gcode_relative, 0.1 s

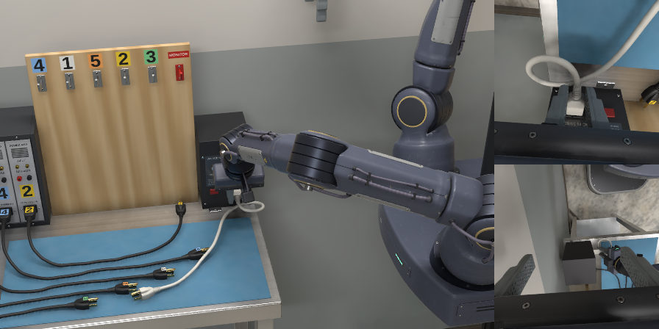R 277 -347 476, 0 0 -100, 0 100 0, 110. L 473 -244 55, -1 -42 -91, 100 -1 -1, 21. Camera 673 1333 1155, -12 -84 -54, -99 15 -1

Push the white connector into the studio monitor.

T1 G91 G1 X-0.6 Y-3.1 Z-0.6 A0.1 B0.1 C-0.1 S110.0
T2 G91 G1 X0.2 Y5.6 Z0.1 A0.3 B-0.1 C-0.1 S39.7
